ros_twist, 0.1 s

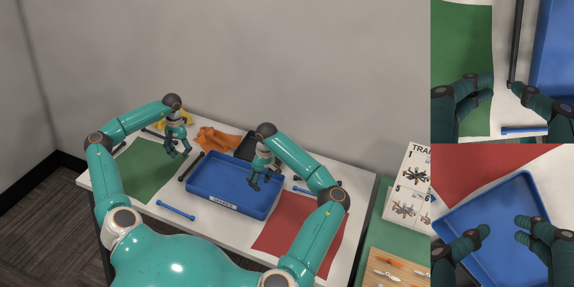R 561 -34 118, 6 -3 -100, -89 45 -7, 30, tips 0 -24 145, 12 23 146, -12 23 146. L 583 315 94, 0 -11 -99, -4 -99 11, 21, tips 0 20 144, 12 -19 145, -12 -19 145. Base. Camera -487 -280 1163, 71 30 -64, 42 -91 5

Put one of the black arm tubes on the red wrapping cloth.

right_twist: {linear: {x: 0.094, y: -0.001, z: -0.013}, angular: {x: 0.05, y: -0.04, z: 0.50}}
right_gripper: {position: 0.035}
right_thumb: {thumb_x: 0.000, thumb_y: 0.000, thumb_z: 0.000}
right_index: {index_x: 0.000, index_y: 0.000, index_z: 0.000}
right_middle: {middle_x: 0.000, middle_y: 0.000, middle_z: 0.000}
left_twist: {linear: {x: 0.043, y: -0.014, z: 0.001}, angular: {x: 0.00, y: 0.00, z: 0.00}}
left_gripper: {position: 0.031}
left_thumb: {thumb_x: 0.000, thumb_y: 0.000, thumb_z: 0.000}
left_index: {index_x: 0.000, index_y: 0.000, index_z: 0.000}
left_middle: {middle_x: 0.000, middle_y: 0.000, middle_z: 0.000}
cmd_vel: {linear: {x: 0.000, y: 0.000}, angular: {z: 0.00}}
